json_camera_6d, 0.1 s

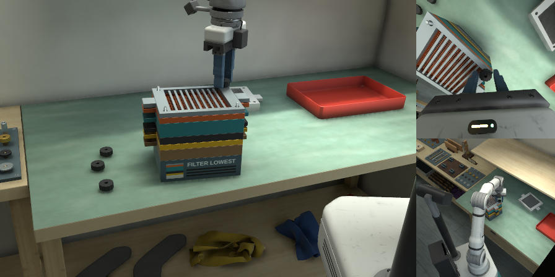R 33 -130 1000, -3 90 44, 46 -38 81, 35. Camera 1302, 3 -89 -45
{"arm": {"position": [0.033, -0.130, 1.000], "rotation": [-0.889, -0.227, 0.398, 0.457, -0.379, 0.805], "gripper": 0.035}}

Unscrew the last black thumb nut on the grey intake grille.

{"arm": {"position": [0.034, -0.130, 1.000], "rotation": [-0.865, -0.242, 0.440, 0.501, -0.368, 0.783], "gripper": 0.035}}
